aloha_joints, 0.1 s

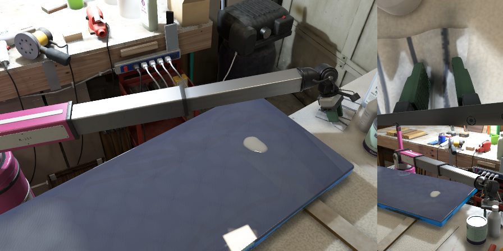R joints 17 97 389 408 -21 -77 48, 1250 -468 921, 22 -43 -87, -89 -45 0, 32. Camera 284 -1126 1867, 31 64 -71, 90 -43 1
[0.297, 1.692, 0.389, 0.408, -0.368, -1.335, 0.830, 0.34]

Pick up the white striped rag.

[0.297, 1.690, 0.389, 0.408, -0.368, -1.334, 0.830, 0.23]
